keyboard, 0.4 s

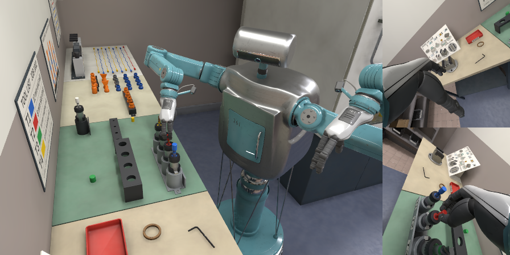R -62 574 878, 0 100 0, -18 0 -98, 6, tips 16 37 123, 24 58 125, 7 58 125. L 365 423 566, 0 100 0, 77 0 63, 96, tips 15 12 123, 21 -106 124, 4 -106 125. Base. Camera 1604, 2 52 85, 100 -4 0

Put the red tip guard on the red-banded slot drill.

R> f2 x6
